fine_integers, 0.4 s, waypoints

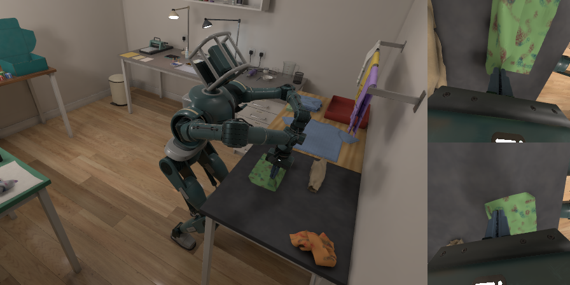R 425 -87 843, -9 -4 -99, -100 1 9, 2. L 424 142 843, -10 -9 -99, -100 1 10, 3. Base. Camera 579 -985 1592, -38 73 -57, 86 50 6
42509,-8652,84291,21484,-21633,-628,231,42424,14184,84262,21271,-21346,-106,265,0,0,0

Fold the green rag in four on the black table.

38848,-8615,83077,21190,-21270,-1368,60,38670,14234,83138,20932,-20964,-817,438,-15,-9,-1
